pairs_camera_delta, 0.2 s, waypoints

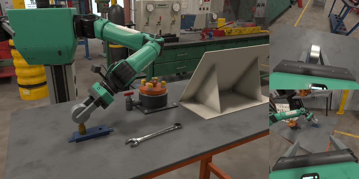R -541 -216 882, 76 62 -20, -50 35 -79, 110. L -188 84 754, -73 67 -14, -43 -30 85, 39. Base. Camera 426, -2 -94 -35

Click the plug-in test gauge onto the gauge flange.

R: position x=+0 y=+0 z=+0 rotation rx=+0.1 ry=+0.0 rz=+0.1 | L: position x=+0 y=+0 z=+0 grip=-39
